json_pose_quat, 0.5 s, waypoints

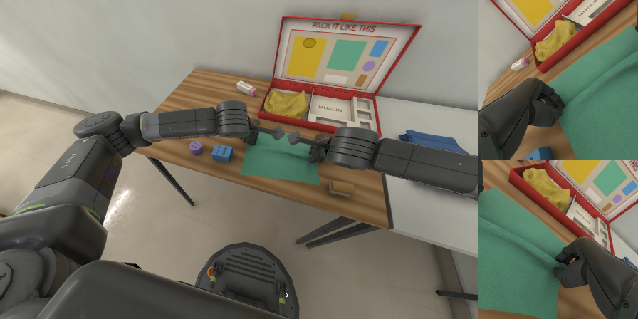R 478 -127 14, 0 1 -100, 99 -10 0, 0, tips 14 45 121, 20 57 125, 4 56 124, -13 54 121, -28 56 109. L 503 78 14, 0 0 -100, -99 12 0, 0, tips 15 -48 121, 21 -56 124, 4 -54 123, -12 -54 122, -28 -56 109. Base. Camera 146 19 455, 53 16 -83, 24 -97 -4
{"right": {"position": [0.478, -0.127, 0.014], "rotation": [0.003, -0.743, -0.669, -0.004], "gripper": 0.000, "thumb": [0.014, 0.045, 0.121], "index": [0.020, 0.057, 0.125], "middle": [0.004, 0.056, 0.124], "ring": [-0.013, 0.054, 0.121], "little": [-0.028, 0.056, 0.109]}, "left": {"position": [0.503, 0.078, 0.014], "rotation": [0.002, 0.664, -0.747, 0.001], "gripper": 0.000, "thumb": [0.015, -0.048, 0.121], "index": [0.021, -0.056, 0.124], "middle": [0.004, -0.054, 0.123], "ring": [-0.012, -0.054, 0.122], "little": [-0.028, -0.056, 0.109]}, "base": [0.000, 0.000, 0.000]}

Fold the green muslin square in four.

{"right": {"position": [0.479, -0.127, 0.013], "rotation": [0.003, -0.744, -0.669, -0.004], "thumb": [0.018, 0.067, 0.110], "index": [0.020, 0.042, 0.119], "middle": [0.004, 0.050, 0.122], "ring": [-0.013, 0.052, 0.121], "little": [-0.027, 0.055, 0.109]}, "left": {"position": [0.504, 0.078, 0.012], "rotation": [0.002, 0.665, -0.747, 0.000], "thumb": [0.015, -0.047, 0.125], "index": [0.021, -0.049, 0.126], "middle": [0.004, -0.048, 0.125], "ring": [-0.012, -0.047, 0.122], "little": [-0.028, -0.049, 0.109]}}
